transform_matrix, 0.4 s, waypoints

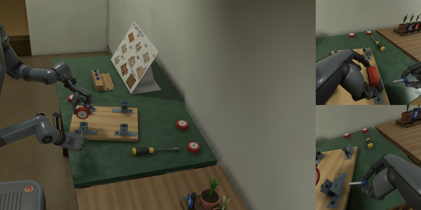R 451 -172 865, 20 68 -70, 90 -42 -15, 3, tips 16 32 123, 25 59 125, 6 45 63, -14 43 57. L 471 -29 926, -7 -59 -80, -100 3 6, 34, tips 17 -12 124, 26 -79 125, 6 -45 63, -14 -43 56. Base. Camera 428 -1487 2022, 22 78 -58, 97 -21 9
right matrix: 0.397 0.895 0.202 0.451 0.598 -0.419 0.683 -0.172 0.696 -0.150 -0.702 0.865; gripper: 0.003; thumb: 0.016 0.032 0.123; index: 0.025 0.059 0.125; middle: 0.006 0.045 0.063; ring: -0.014 0.043 0.057
left matrix: 0.015 -0.998 -0.068 0.471 -0.807 0.028 -0.590 -0.029 0.591 0.064 -0.804 0.926; gripper: 0.034; thumb: 0.017 -0.012 0.124; index: 0.026 -0.079 0.125; middle: 0.006 -0.045 0.063; ring: -0.014 -0.043 0.056
base: 0.000 0.000 0.000

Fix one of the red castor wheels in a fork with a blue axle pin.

right matrix: 0.396 0.896 0.200 0.451 0.600 -0.417 0.683 -0.172 0.695 -0.150 -0.703 0.865; gripper: 0.000; thumb: 0.020 0.048 0.118; index: 0.023 0.042 0.118; ring: -0.013 0.043 0.057
left matrix: 0.021 -0.998 -0.061 0.470 -0.795 0.020 -0.606 -0.054 0.606 0.061 -0.793 0.924; gripper: 0.018; thumb: 0.024 -0.057 0.110; index: 0.022 -0.037 0.109; ring: -0.013 -0.043 0.057
